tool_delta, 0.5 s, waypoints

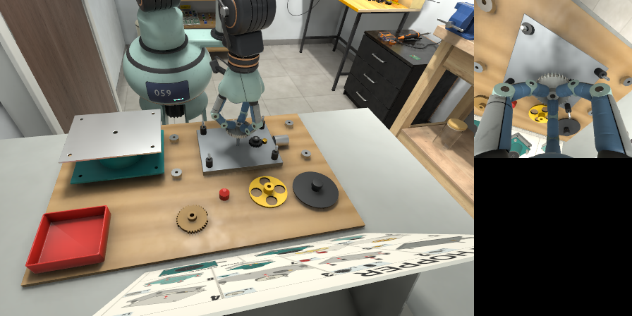R 24 388 488, 0 100 -1, 98 0 19, 13, tips 0 -15 132, 12 7 132, -13 7 132. Base. Camera 470, 3 71 71, 100 -5 0

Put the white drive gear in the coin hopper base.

R500500513500500500487t500502499i495498497m505498497
